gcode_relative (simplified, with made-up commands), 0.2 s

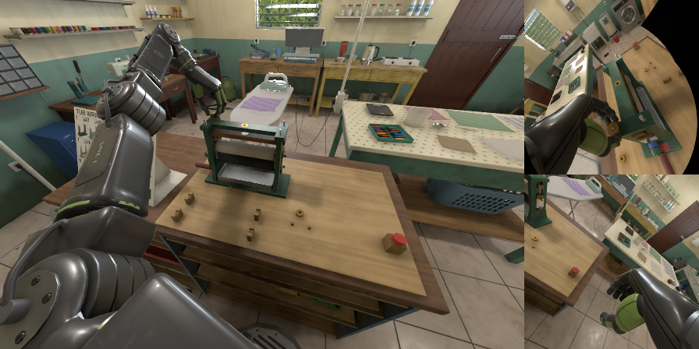R 351 -328 343, 0 0 -100, 97 26 0, 34, tips 15 22 125, 21 72 125, 4 71 125, -12 72 121, -27 74 109. L 522 492 281, 0 0 -100, -43 91 0, 19, tips 16 -30 124, 24 -63 125, 7 -66 125, -10 -43 56, -22 -42 51. Base. Head 30 42. Camera 93 42 526, 64 37 -67, 50 -86 0

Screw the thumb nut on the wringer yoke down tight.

T1 G91 G1 X0.0 Y0.0 Z0.0 A0.0 B0.0 C0.0 S33.8
T2 G91 G1 X0.3 Y0.0 Z0.4 A0.0 B0.0 C0.0 S17.1
T2 M100 (thumb) 2.6 12.3 3.9
T2 M100 (index) 1.1 -5.3 0.9
T2 M100 (middle) 0.1 -7.1 2.4
